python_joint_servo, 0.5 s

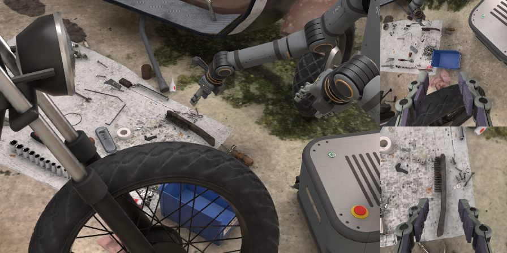R joints 7 29 57 9 -48 50, 474 -548 177, 29 -38 -88, -80 -59 0, 45. L joints 27 75 134 120 -84 102, 352 161 699, 8 -64 -77, -71 50 -49, 45. Torso joints 249. Camera 784 1182 1576, -12 -74 -66, -99 17 -1
right.servo_j([0.127, 0.514, 1.003, 0.150, -0.834, 0.864])
right.gripper.move(0.045)
left.servo_j([0.465, 1.304, 2.346, 2.087, -1.468, 1.777])
left.gripper.move(0.045)
torso.move(0.249)

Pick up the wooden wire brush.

right.servo_j([0.148, 0.500, 0.951, 0.138, -0.800, 0.857])
left.servo_j([0.381, 1.473, 2.357, 2.165, -1.319, 1.678])
torso.move(0.197)
